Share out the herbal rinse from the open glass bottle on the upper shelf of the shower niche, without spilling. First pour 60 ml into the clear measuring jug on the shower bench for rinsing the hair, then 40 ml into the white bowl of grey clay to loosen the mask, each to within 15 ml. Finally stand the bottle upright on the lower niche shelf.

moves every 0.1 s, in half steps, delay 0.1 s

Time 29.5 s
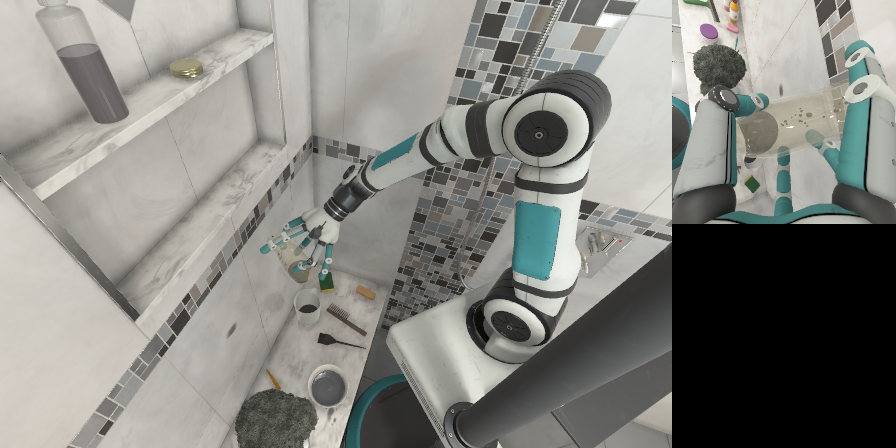C547 R472665376434567466469516594066t500458646i596470641m521532645r474535646l411471645e567554347

R463394516504510534500
R465394516504510532500
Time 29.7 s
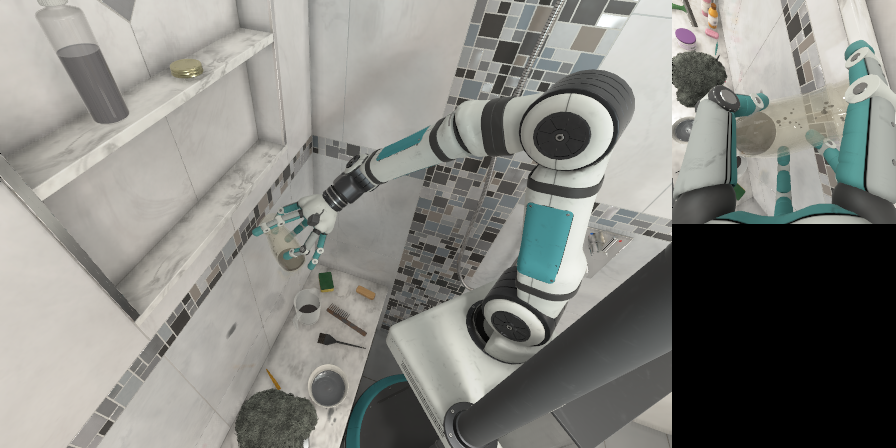C547 R467653378425559470470511595066t500458646i596470641m521532645r474535646l411471645e571552343

R467392514503508530500
R468390510503506526500
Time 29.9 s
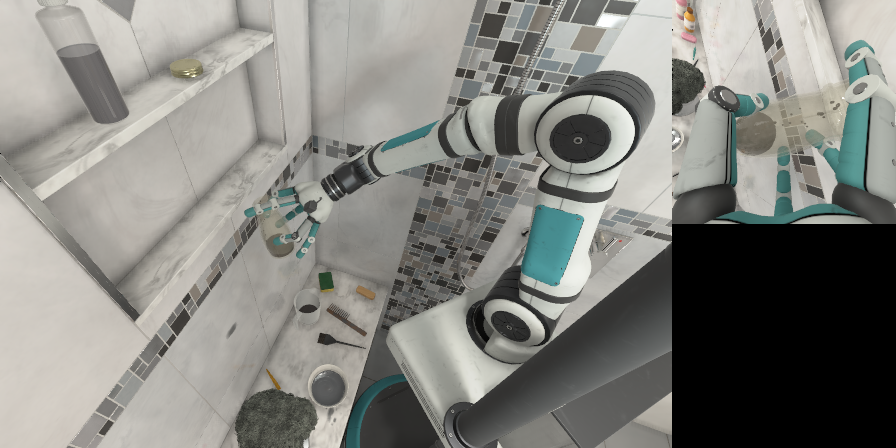C547 R463642380418551474473506596066t500458646i596470641m521532645r474535646l411471645e574551340

R470392509503506522500
R476406507503504516500
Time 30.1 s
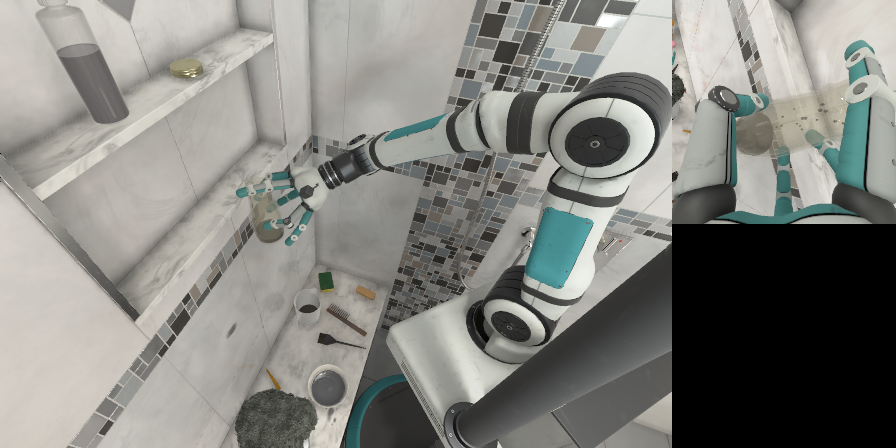C547 R459630381413544476475503597066t500458646i596470641m521532645r474535646l411471645e577550337

R484426503
R492456500500502504500
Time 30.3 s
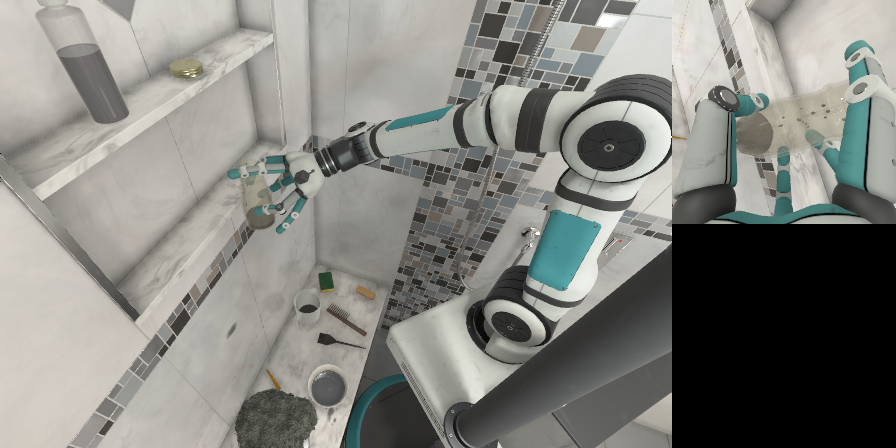C547 R456621382411540477476501597066t500458646i596470641m521532645r474535646l411471645e579550335

hold
hold
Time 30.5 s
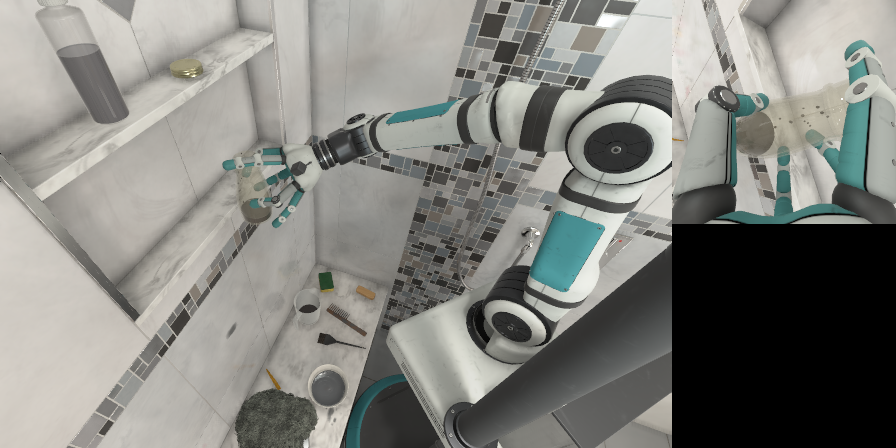C547 R455617382411539478476501597066t500458646i596470641m521532645r474535646l411471645e580550334

hold
hold
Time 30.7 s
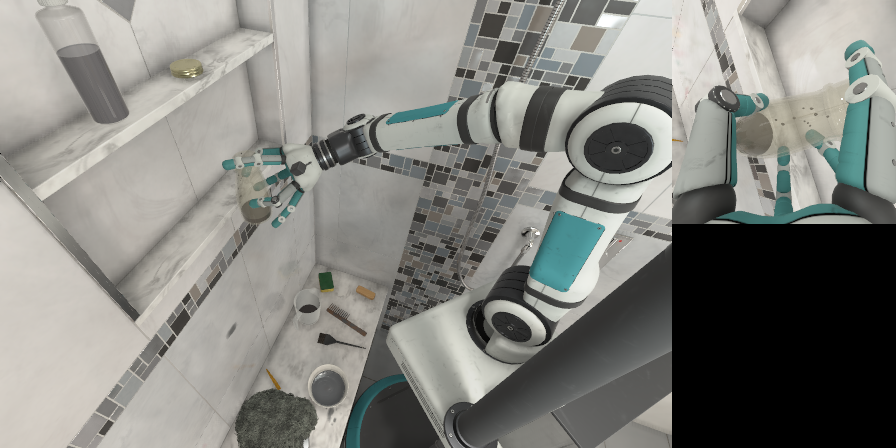C547 R455617382411539478477501597066t500458646i596470641m521532645r474535646l411471645e580550334

hold
R506498498
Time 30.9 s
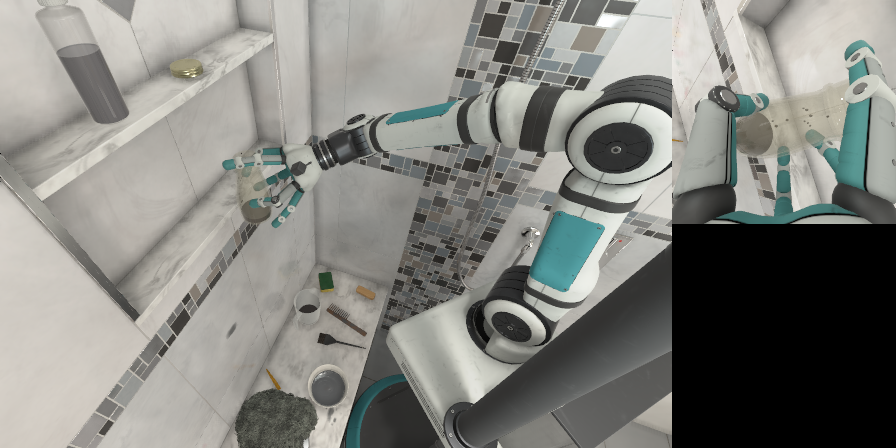C547 R455617382410539478477501597066t500458646i596470641m521532645r474535646l411471645e580550334

Rt499528489m499487496r514471487l500500499
R506496500
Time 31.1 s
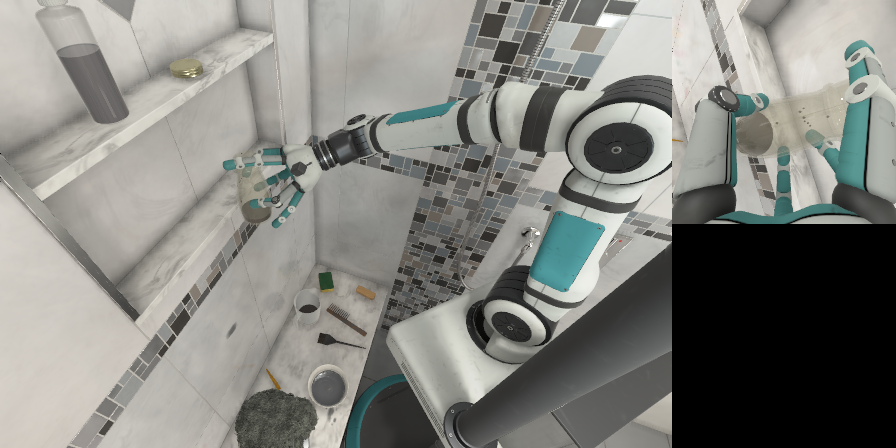C547 R455617382410539478477501597066t500458646i596470641m521532645r474535646l411471645e580550334

hold
hold
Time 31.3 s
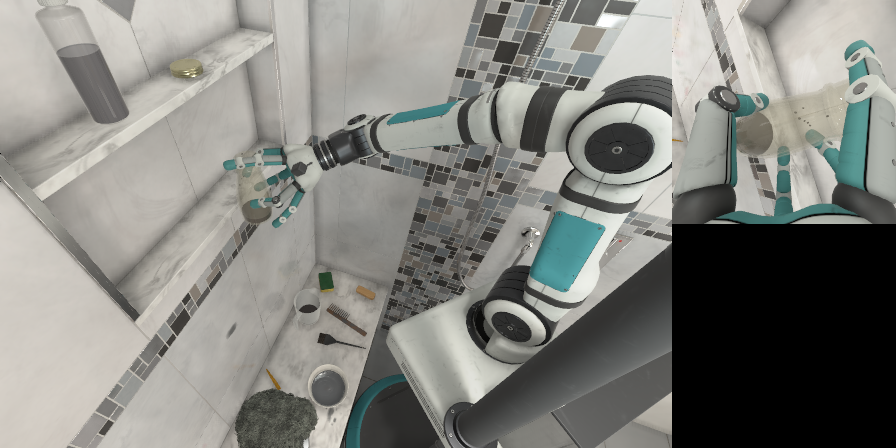C547 R456617382410539478477500597066t500458646i596470641m521532645r474535646l411471645e580550334

R492496498
R478496499
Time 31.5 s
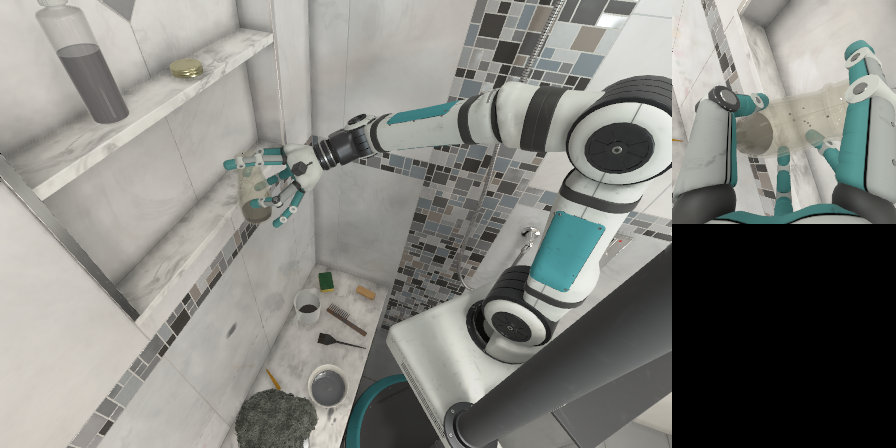C547 R455617382410539478477500597066t500458646i596470641m521532645r474535646l411471645e580550334

R458498502
R442498505
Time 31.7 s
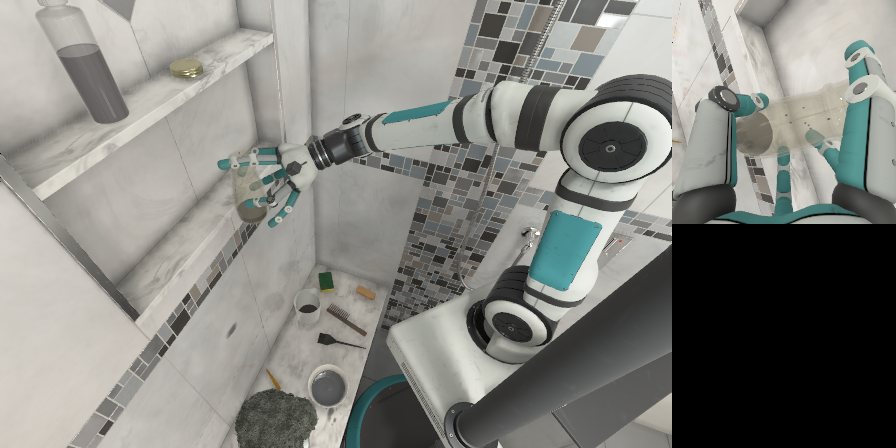C547 R452617382410539478476500597066t500458646i596470641m521532645r474535646l411471645e579550335

R432498505
R430498503502498500500
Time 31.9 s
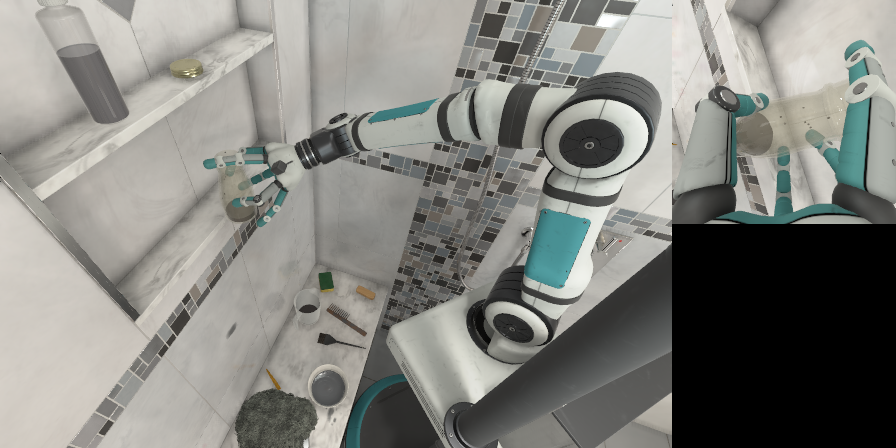C547 R444617383411539478476501597066t500458646i596470641m521532645r474535646l411471645e575551338

R432502503
R436506503
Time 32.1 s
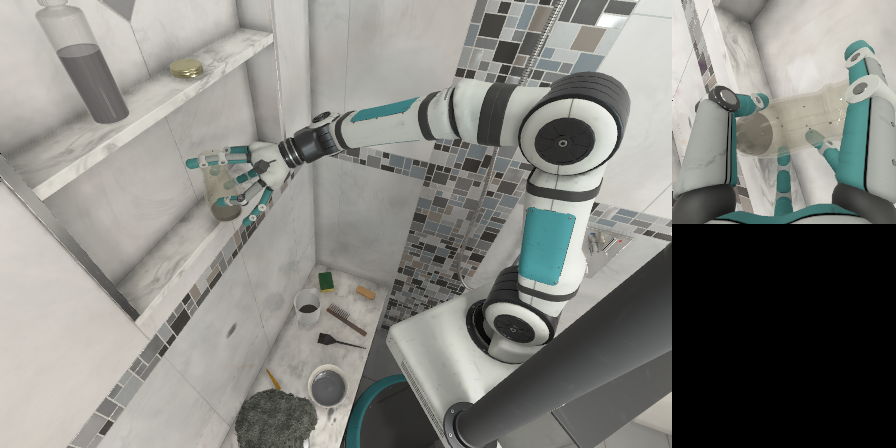C547 R436618383411540477475500597066t500458646i596470641m521532645r474535646l411471645e569552341

R450512502
R466514502
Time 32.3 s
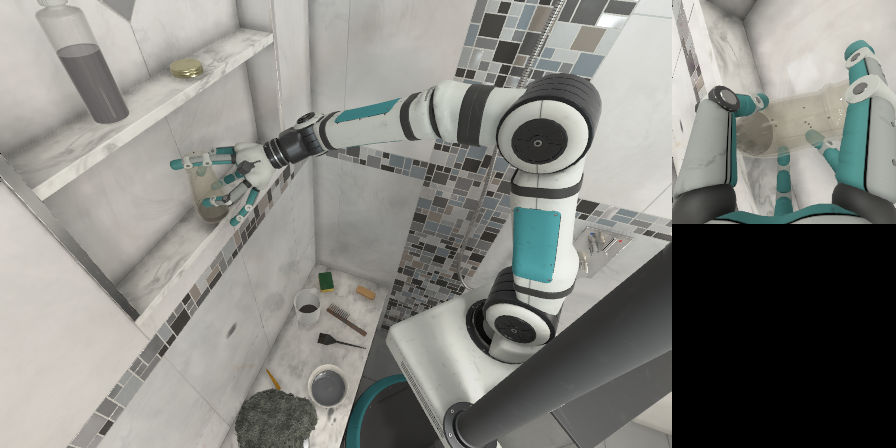C547 R429619384411540477475500597066t500458646i596470641m521532645r474535646l411471645e564554344

R484510501
R494504500
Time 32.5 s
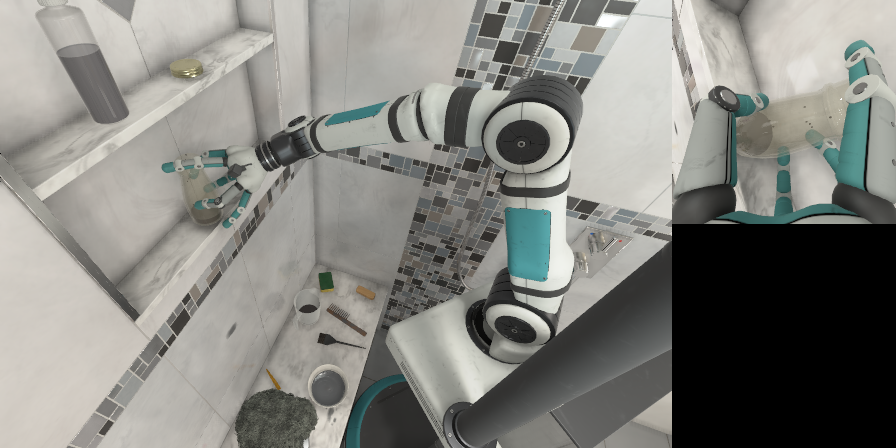C547 R426621384411540477475500597066t500458646i596470641m521532645r474535646l411471645e560555346

hold
hold
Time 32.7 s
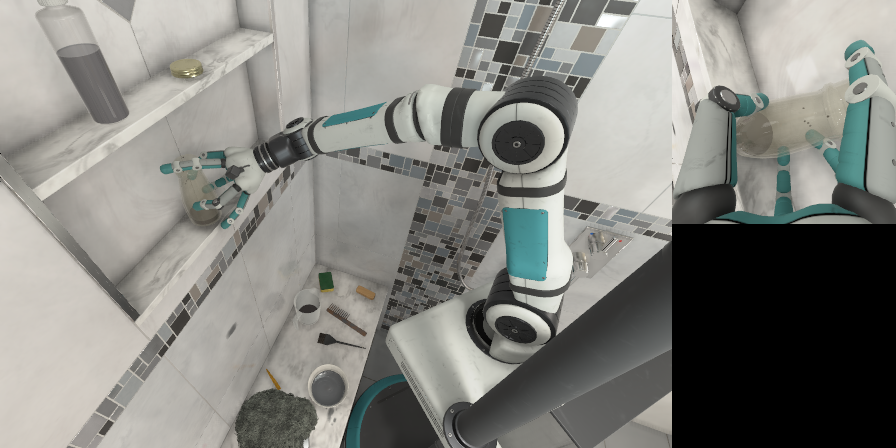C547 R425622384411539478475500597066t500458646i596470641m521532645r474535646l411471645e559556346

hold
R504500498
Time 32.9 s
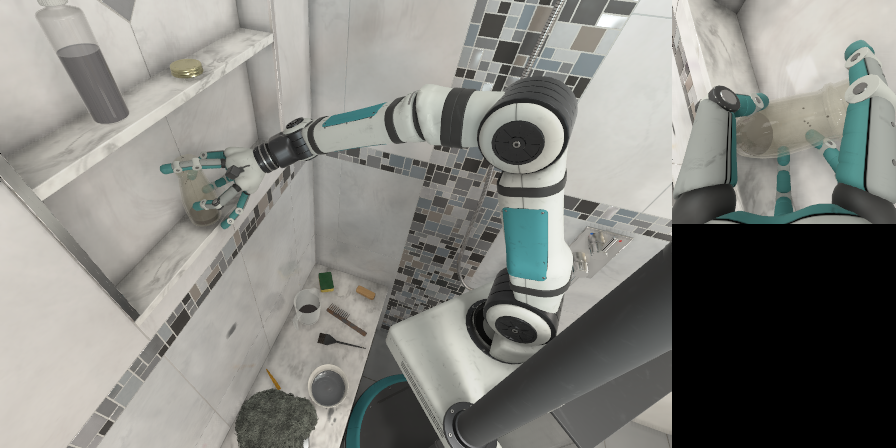C547 R425622384411539478475500597066t500458646i596470641m521532645r474535646l411471644e559556346

R504502498
R504504498
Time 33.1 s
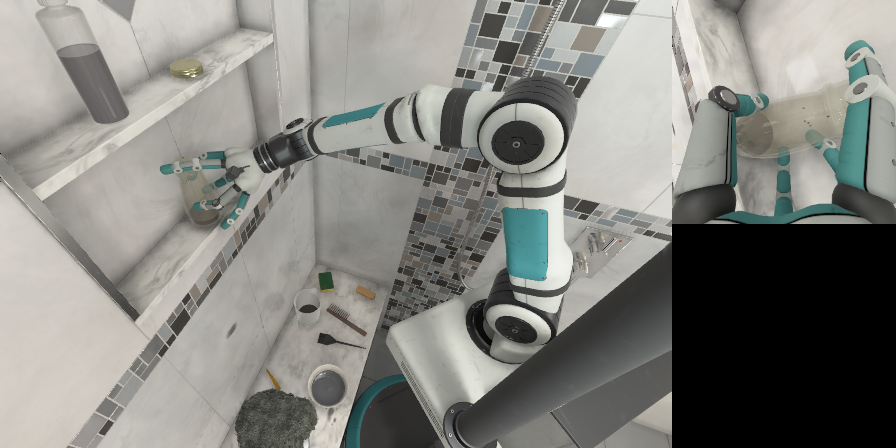C547 R425622384411539478476500597066t500458646i596470641m521532645r474535646l411471644e559556346

R504506498
R504508498
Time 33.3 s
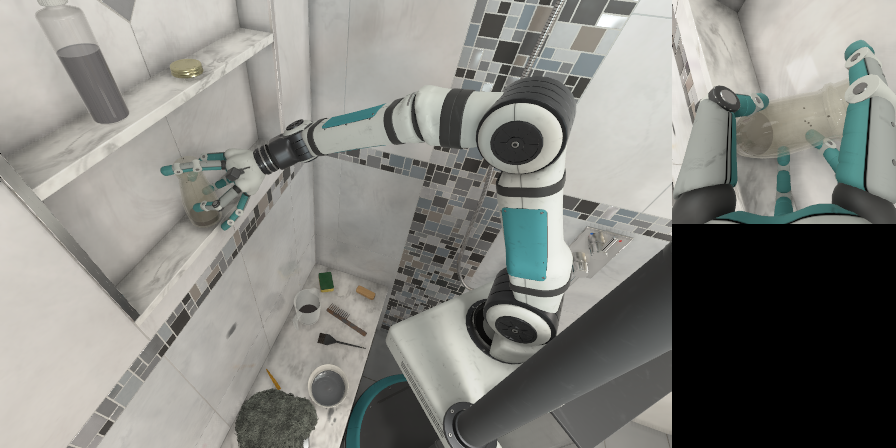C547 R425623384411539478476500597066t500458646i596470641m521532645r474535646l411471644e559556347

R504510500
R502496500
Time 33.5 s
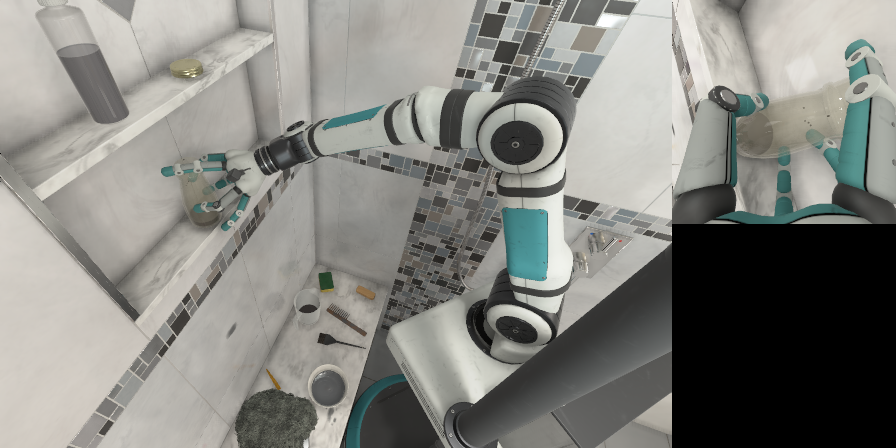C547 R425623384411539478475499597066t500458646i597469641m522532645r475535646l411471644e559556347

Rt499527489i493501504r513472488l500500501
Rt499528488
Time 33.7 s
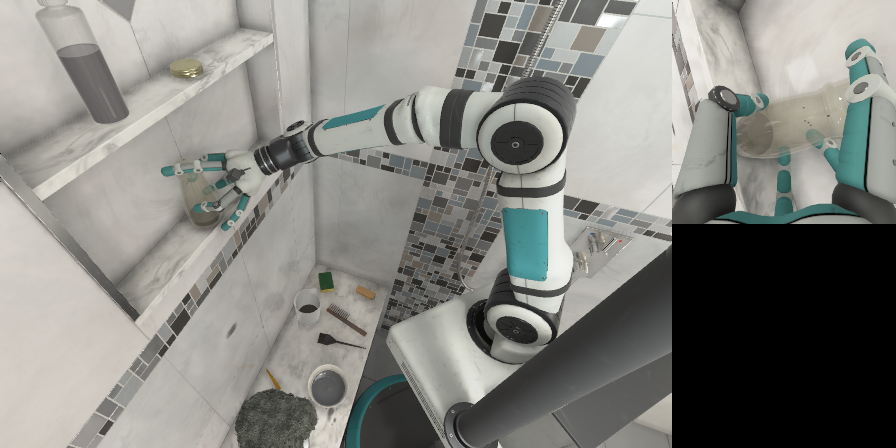C547 R425623384411539478476500597066t500458646i597469641m521532645r474535646l410471644e559556347

hold
hold
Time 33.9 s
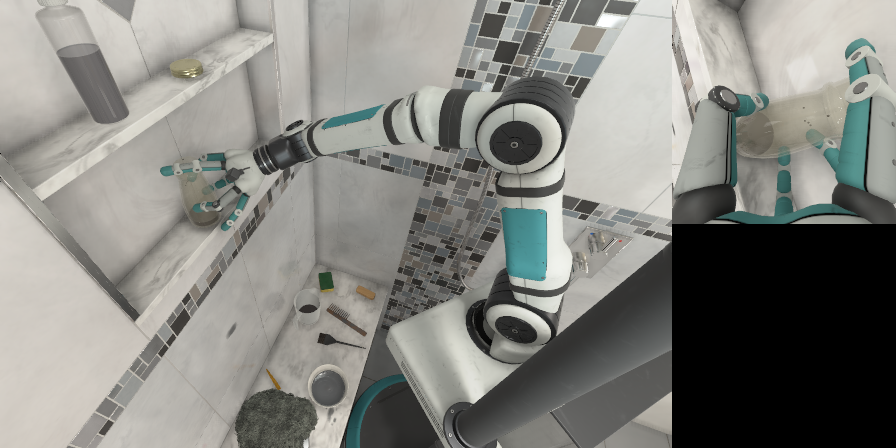C547 R425623384411539478476500597066t500458646i597469641m522532645r475535646l410470645e559556347

hold
Rt499516495i496501502m499493498r508484495
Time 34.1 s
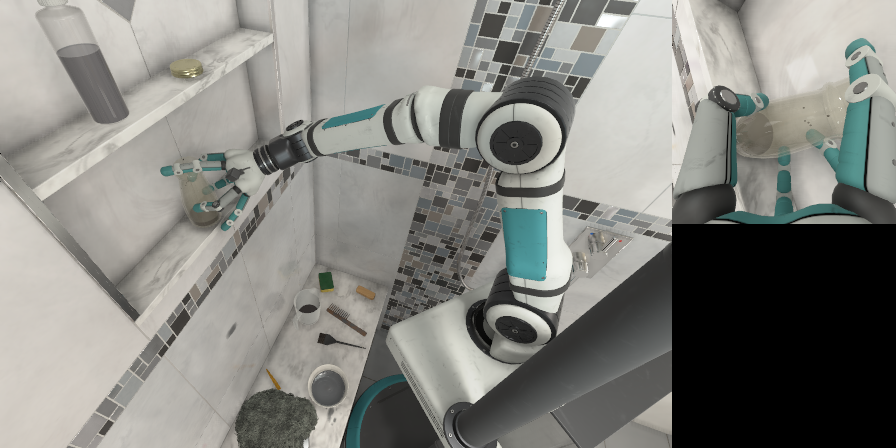C547 R425623384411539478476500597066t500458646i597469641m522532645r475535646l410470645e559556347

Rt500502500i499500500m500499500r501498500
Rt500499500i500500501m501500500r499500500
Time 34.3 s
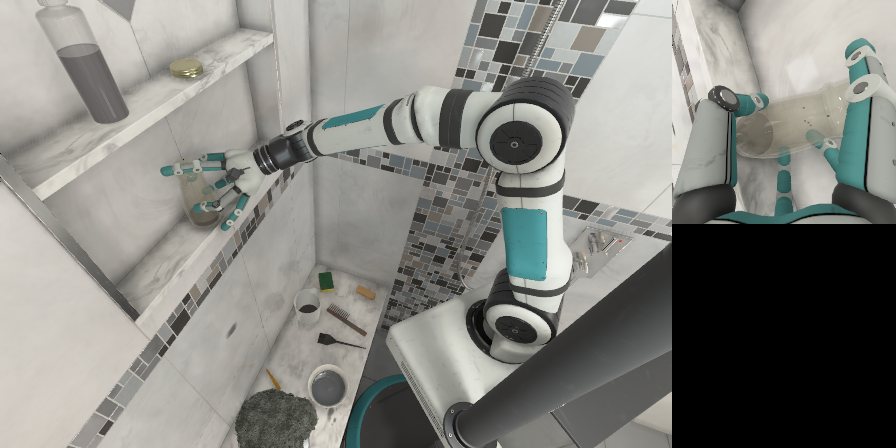C547 R425623384411539478475500597067t500458646i597469641m522532645r475536646l410470645e559556347

Ri500500501m501500500r499500500
Rt500500499i499501501m501501500r499500500
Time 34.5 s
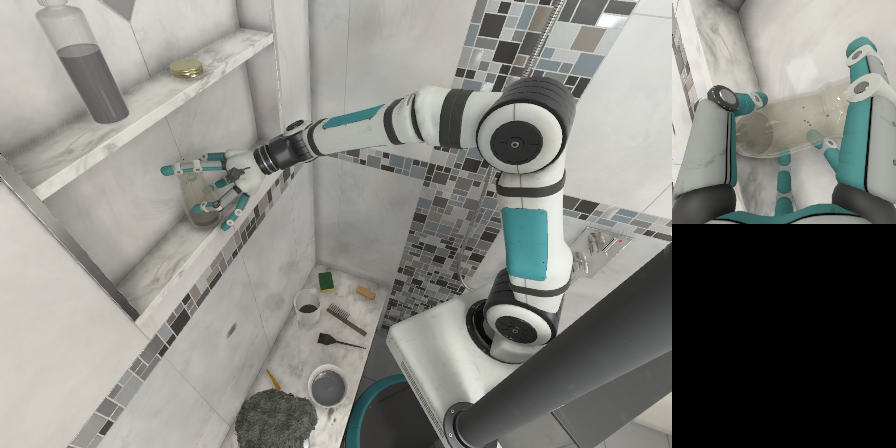C547 R425623384411539478476500597070t500456647i599468640m522533645r474537647l410470645e559556347

Ri500500499m501501500r500500499
Rt500496500i500500499m503504500r498503500
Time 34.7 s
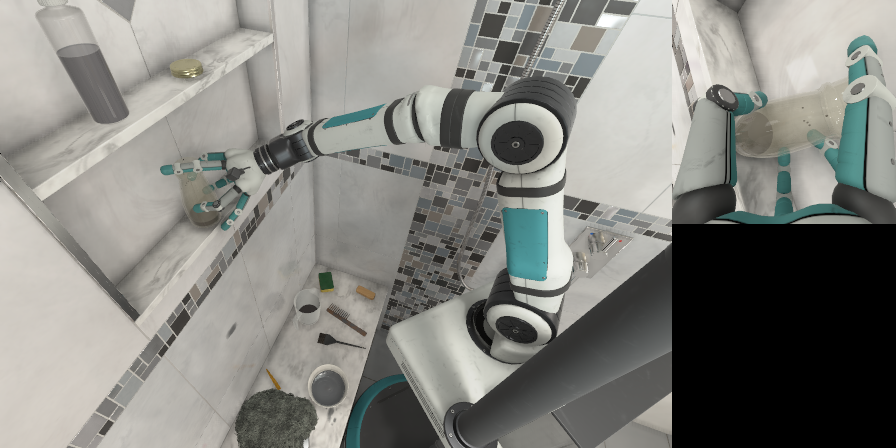C547 R425623384411539478476500597071t500456646i599468640m522533645r473537647l410470645e559556347

Rt500491500i505498497m507508501r495507500l489497493
Rt500490500i509497494m508509501r494507500l483495489
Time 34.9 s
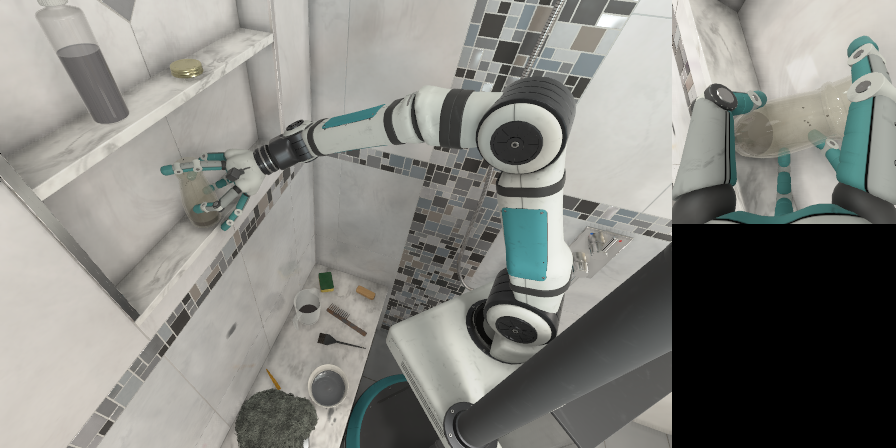C547 R425623384411539478476500597075t500453646i599468640m524535645r472539646l410470645e559556347

Rt500494500i510497493r497504500l483495489
Ri509497493r499501500l488496491
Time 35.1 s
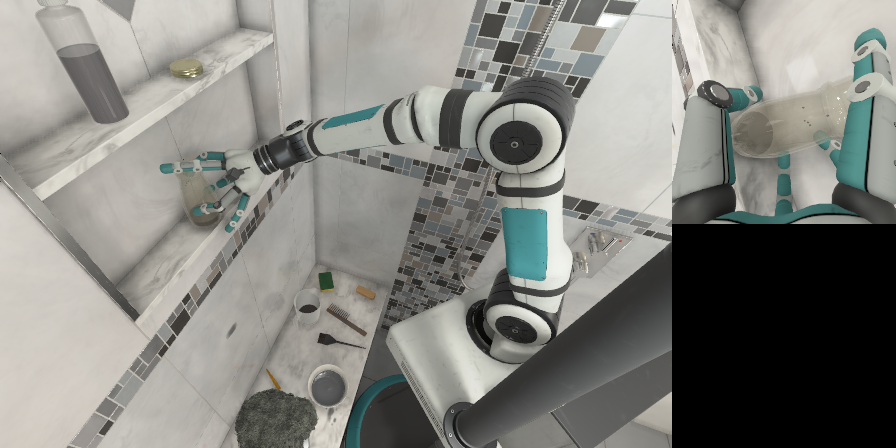C547 R425623384411539478476500597089t500447646i605466636m529541646r468543646l398467638e559556347

Rl493498494
R508498500t500497500m503503500r499502500l496499496
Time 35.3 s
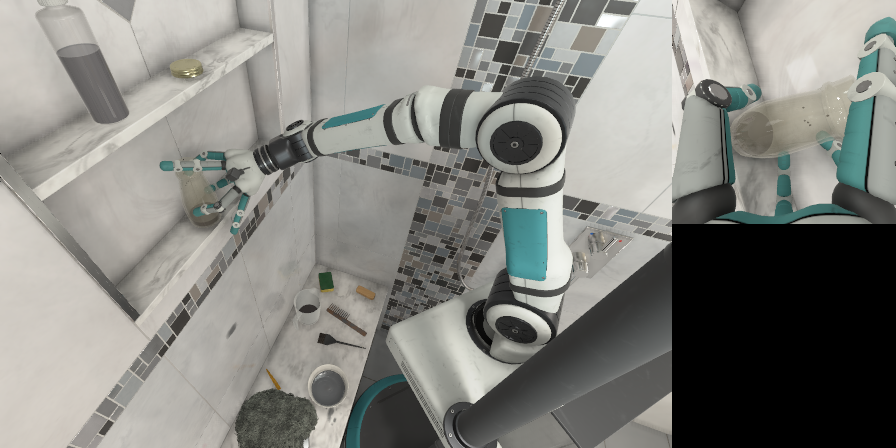C547 R425623384411539478476500597091t500446646i611464631m531543646r468544646l391465633e559556347

R512498499t500494500i502499498m505506500r497505500
R520496503m504505500
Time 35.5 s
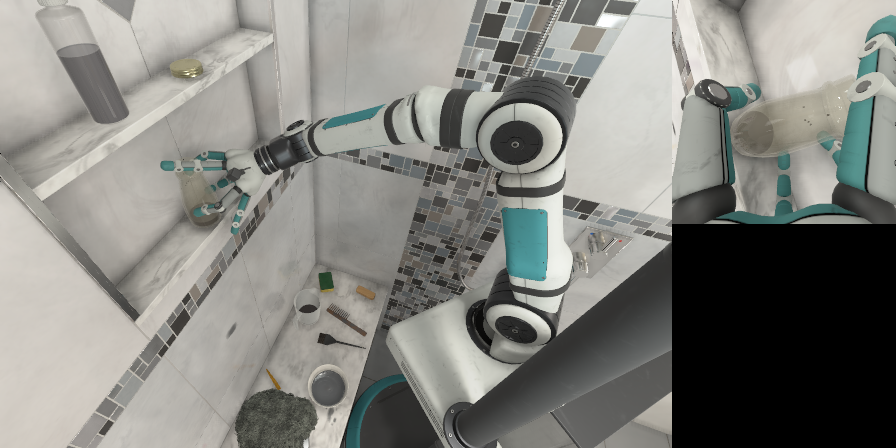C547 R425623384411539478476500597094t500444646i611464631m532544646r468545646l391465633e559556347

R532494506
R547494510
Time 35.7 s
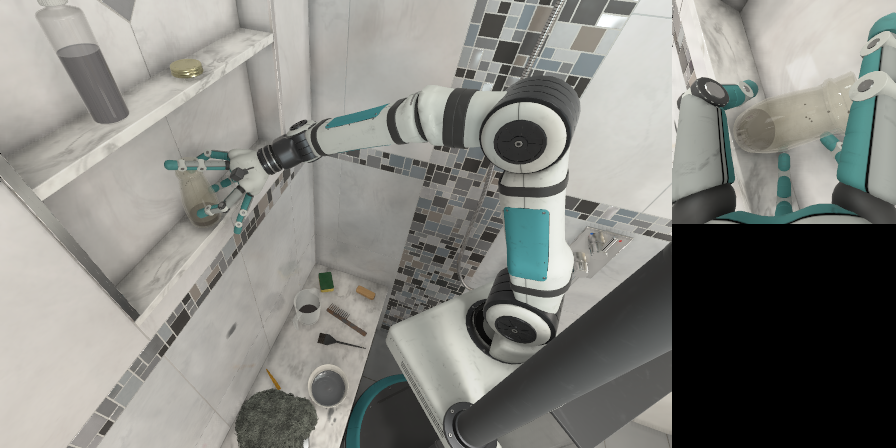C547 R427623385411539478475500597102t500440646i612463630m535548646r466548646l391465633e560556346

R561494511
R571492511
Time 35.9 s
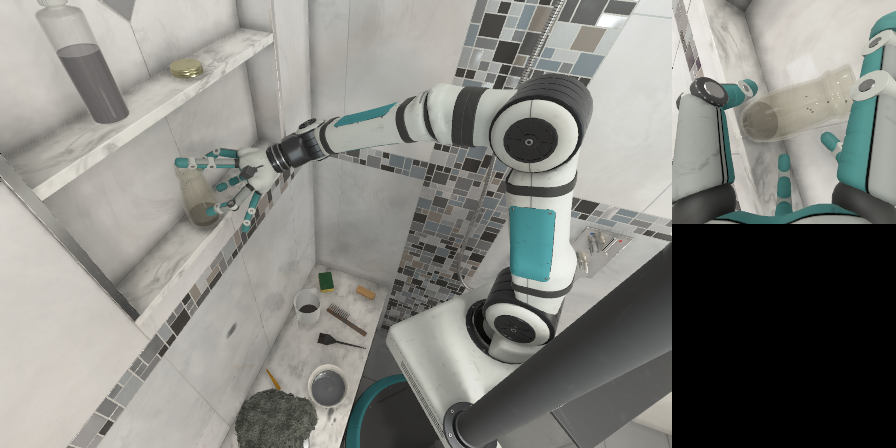C547 R433623386411539478476500597103t500440646i613463629m535548646r465548646l391465633e562555346

R579492512
R583492510
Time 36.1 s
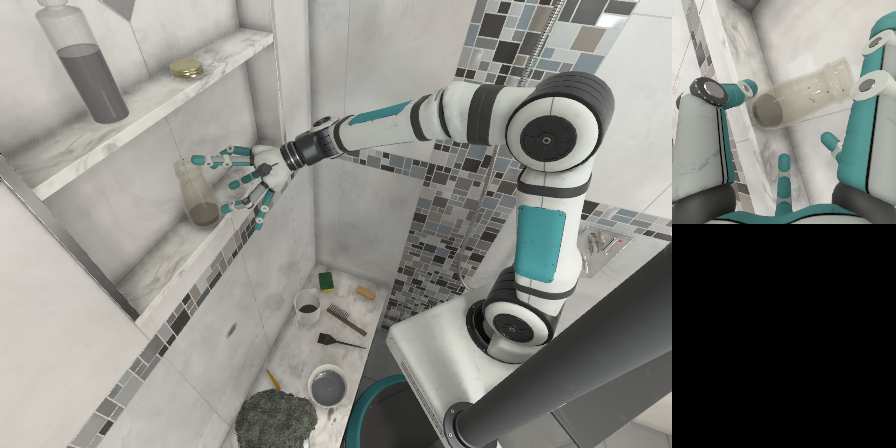C547 R440622387411539478476500597103t500440646i613463629m535548646r465548646l391465633e567553344

R584492506
R582494502
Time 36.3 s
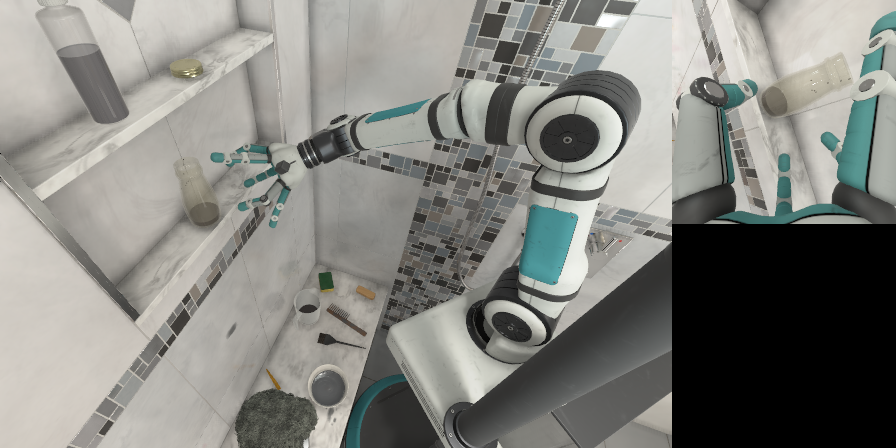C547 R449621389411539478476500597103t500440646i613463629m535548646r465548646l391465633e572552342

R574494500
R558496499
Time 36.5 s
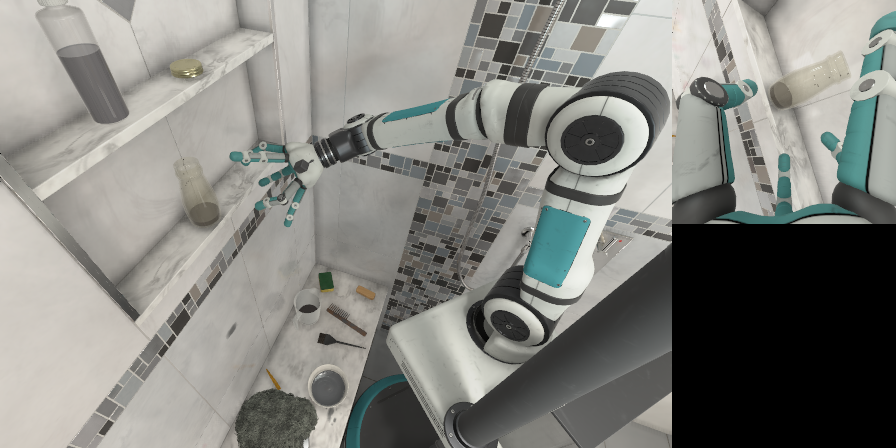C547 R458621389411539478476500597104t500440646i613463629m535548646r465548646l391465633e576551338

R538496498
R522498499
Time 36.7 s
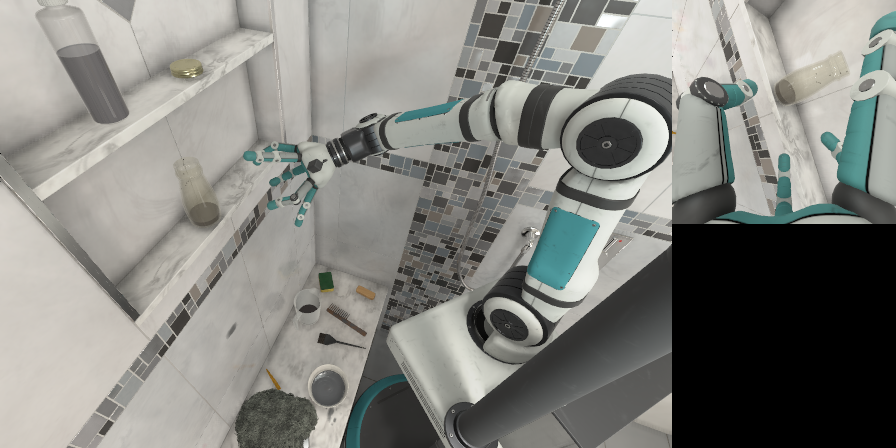C547 R463620389411539478476500597104t500440646i613463629m535548646r465549646l391465633e580550336

R510498500
R506498500
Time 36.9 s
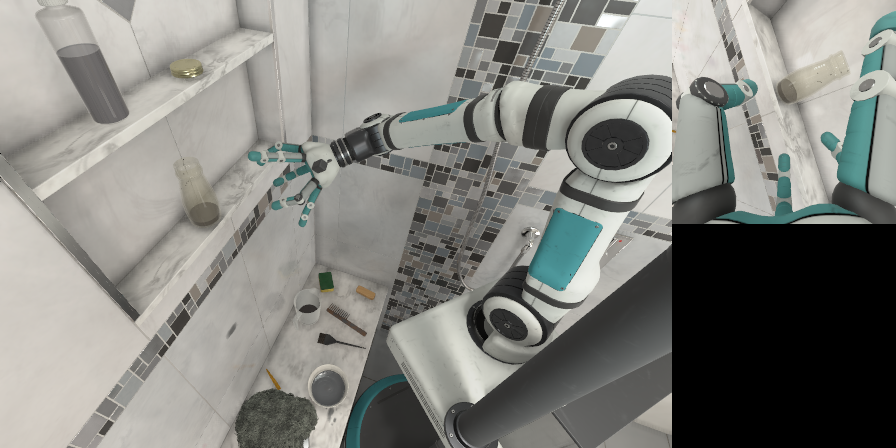C547 R465620389411539478476500597104t500440646i613463629m535548646r465549646l391465633e581550335

hold
hold
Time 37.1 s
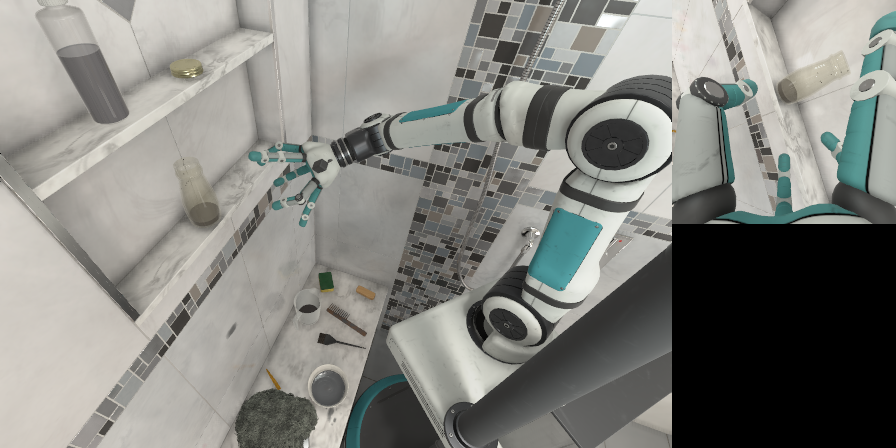C547 R465620389411539478476500597104t500440646i613463629m535548646r465549646l391465633e581550335

hold
hold
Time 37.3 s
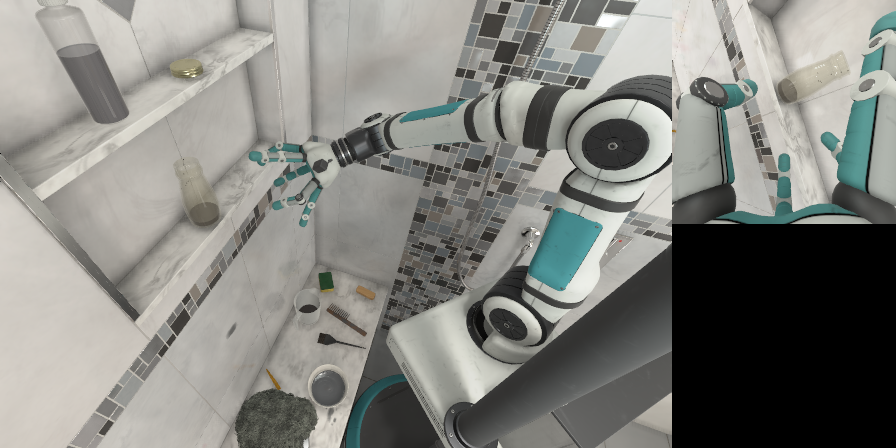C547 R465620389411539478476500597104t500440646i613463629m535548646r465549646l391465633e581550335

hold
hold
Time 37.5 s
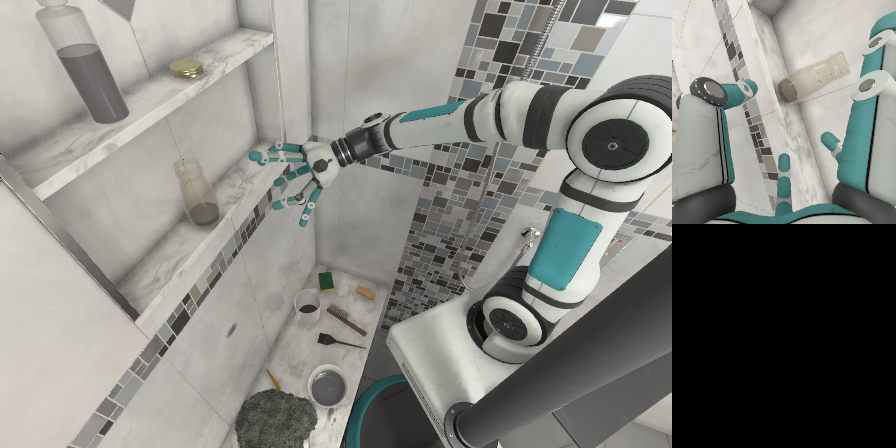C547 R465620389411539478476500597104t500440646i613463629m535548646r465549646l391465633e581550335

hold
hold
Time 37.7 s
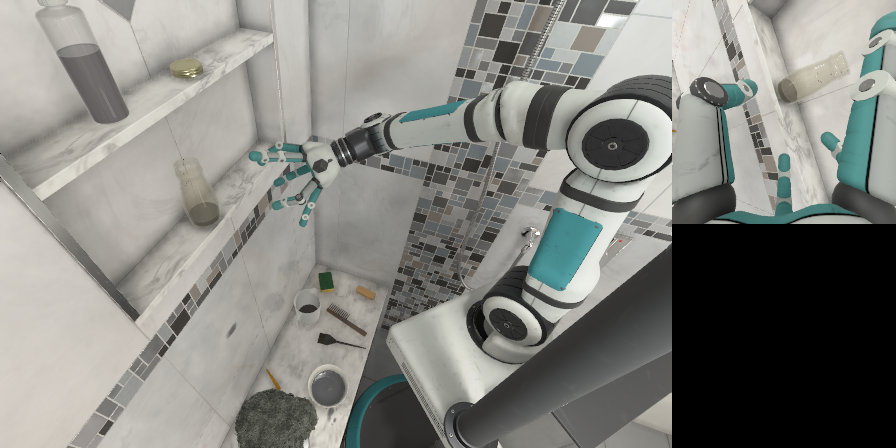C547 R465620389411539478476500597104t500440646i613463629m535548646r465549646l391465633e581550335

hold
hold
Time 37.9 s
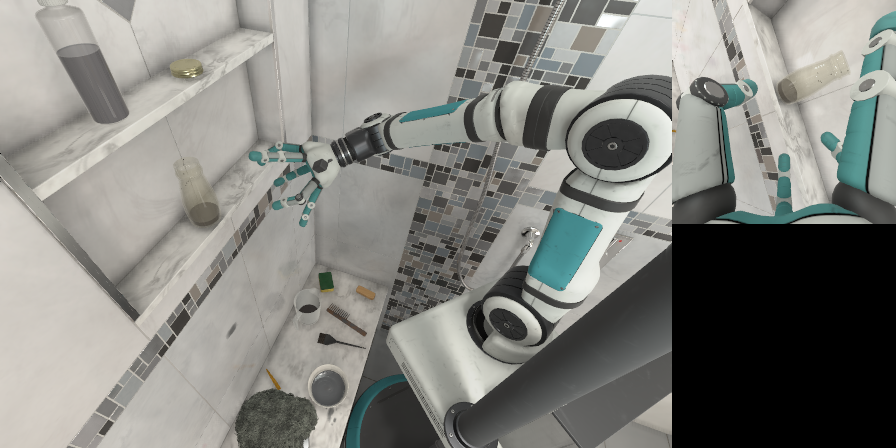C547 R465620389411539478476500597104t500440646i613463629m535548646r465549646l391465633e581550335

hold
hold
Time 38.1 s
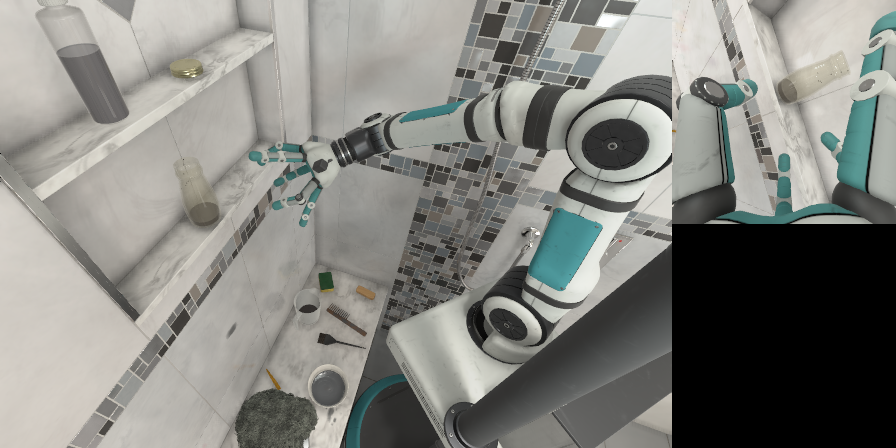C547 R465620389411539478476500597104t500440646i613463629m535548646r465549646l391465633e581550335

hold
hold
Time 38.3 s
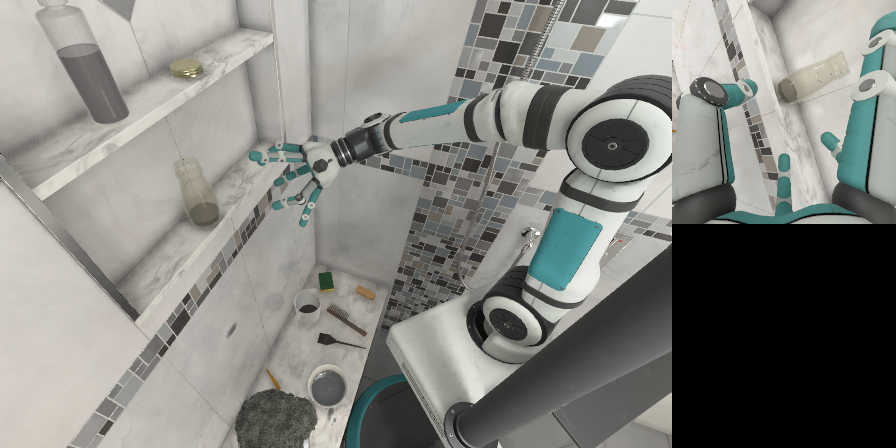C547 R465620389411539478476500597104t500440646i613463629m535548646r465549646l391465633e581550335

done
